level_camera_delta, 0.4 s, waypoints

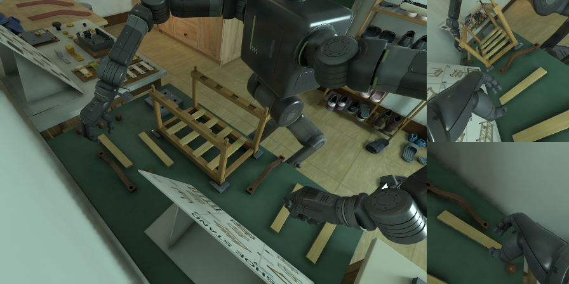R -350 584 522, 0 100 0, -68 0 -73, 36, tips 15 21 124, 24 72 125, 6 72 125, -10 40 66, -21 39 60. L 270 536 233, -1 100 0, 73 1 -69, 36, tips 15 -22 124, 24 -73 125, 6 -72 125, -10 -40 66, -22 -39 60. Base. Camera 635, 5 75 66, 100 -7 0

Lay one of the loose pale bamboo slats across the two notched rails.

R500500500500500500501t500500500m500501500r500500499l501500499 L599549481500500500499t500500500r500499499l500500500 B500500500
